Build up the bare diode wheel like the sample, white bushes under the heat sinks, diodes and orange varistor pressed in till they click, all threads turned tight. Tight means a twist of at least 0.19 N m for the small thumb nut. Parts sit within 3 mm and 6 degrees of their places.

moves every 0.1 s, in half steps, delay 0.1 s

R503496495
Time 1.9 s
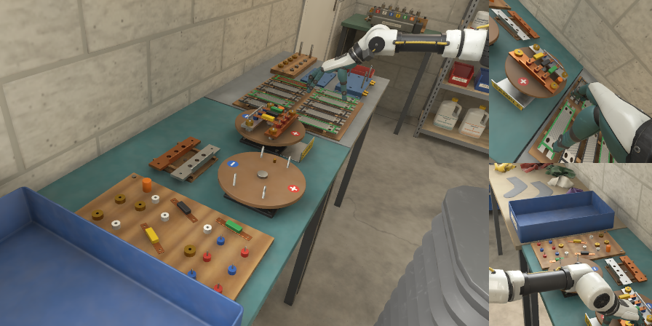C534 R582611529500600500405500531096t515488623i521606624m504606625r487607622l472604602e669546476

R500492498
R491488498502498500500
R474490495
R462492494500496500500
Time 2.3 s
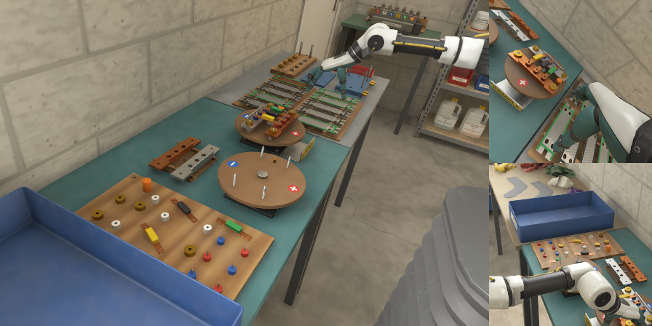C534 R581610529500600500405500530096t515488623i521606624m504606625r487607622l472604602e669553475

R451494492500494500500
R443496493500492500500
R428500488500488500500
R421504473500482500500
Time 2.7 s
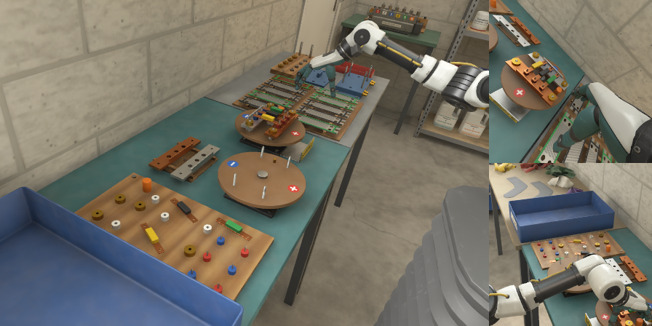C534 R572609529500600500404500527096t515488623i521606624m504606625r487607622l472604602e655573472

R438510449502476500500
R471512437502474500500
R510512441502478500500
R533508452500486500500
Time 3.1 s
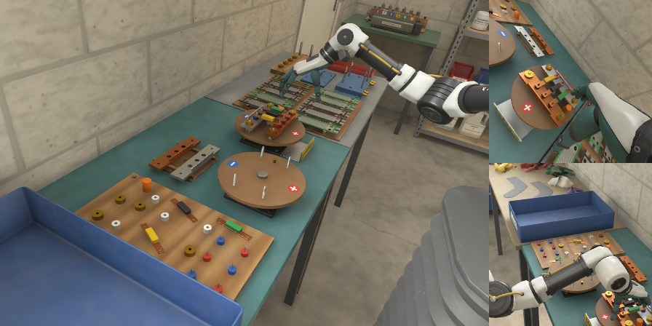C534 R559612519500600500400500509096t515488623i521606624m504606625r487607622l472604602e641582467

R534504466500492502500
R522500477
R508498488498498500500
hold
